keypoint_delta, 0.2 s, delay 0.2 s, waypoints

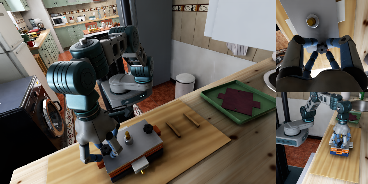R -148 380 240, 0 100 0, -54 0 -84, 43, tips 0 -31 157, 31 0 157, 0 31 157, -31 0 158. Base. Camera 484, -7 58 82, 99 11 0

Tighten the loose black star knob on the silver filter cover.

R500500500443500510557500489t500500500i499500500m500500500r501500500 B500500500
